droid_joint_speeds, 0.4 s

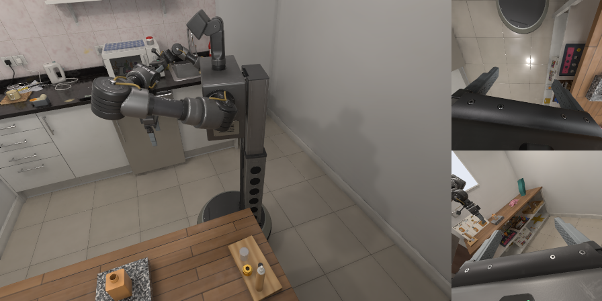R joints -2 67 37 102 -68 41 -109, 456 -462 373, 53 83 -19, 80 -56 -20, 110. L joints 115 21 -89 136 -80 23 -153, 365 130 292, 0 0 -100, 0 100 0, 110. Torso joints 780. Base. Camera 124 1033 899, -6 -77 -63, -99 11 -4

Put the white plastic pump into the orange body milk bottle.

[0.00, 0.00, 0.00, 0.00, 0.00, 0.00, 0.00, 0.00, 0.00, 0.00, 0.00, 0.01, 0.00, 0.00, 0.01, 0.00, 0.000, 0.019, 0.002, 0.560]
